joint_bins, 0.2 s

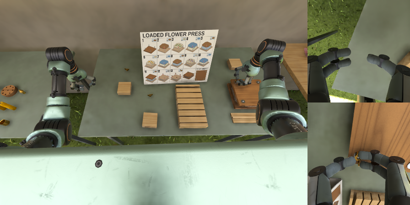R joints 36 34 57 27 -97 150, 552 -527 70, 0 0 -100, -98 -20 0, 5, tips 0 -14 129, 12 7 130, -12 9 131. L joints 25 21 83 20 -109 108, 535 376 73, 0 0 -100, 35 -94 0, 30, tips 0 24 130, 12 -23 131, -12 -23 131. Torso joints 742. Base. Camera 118 -4 682, 45 -1 -90, -3 -100 0

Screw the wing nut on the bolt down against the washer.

130 128 126 127 127 48 26 128 125 128 128 130 128 128 132 128 128 127 127 127 128 128 61 128 128 128 128 128 128 128 128 128 128 128 128 128
